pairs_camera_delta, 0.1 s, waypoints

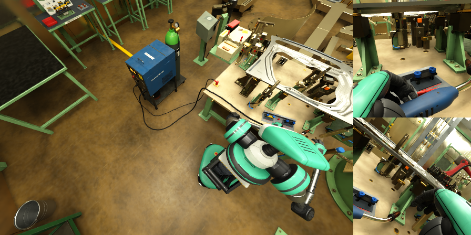R 1084 226 1033, 34 0 94, 52 -83 -19, 86, tips 15 -4 124, 21 97 125, 4 97 125, -12 98 121, -28 98 106. L 1017 117 1247, 66 42 62, -47 88 -9, 28, tips 16 -27 124, 22 -72 125, 4 -69 127, -13 -65 122, -28 -66 109. Base. Camera 1976, -4 -41 -91

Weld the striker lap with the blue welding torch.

R: position x=+0 y=+0 z=+0 | L: position x=-16 y=-17 z=-31 rotation rx=-8.4 ry=-4.5 rz=-1.2 grip=-15 thumb thumb_x=+3 thumb_y=-32 thumb_z=-13 index index_x=-1 index_y=+17 index_z=-5 middle middle_x=+1 middle_y=+15 middle_z=-6 ring ring_x=+0 ring_y=+4 ring_z=-1 little little_x=+0 little_y=+0 little_z=+0 | base forward=+0 left=+0 turn_left=+0.0
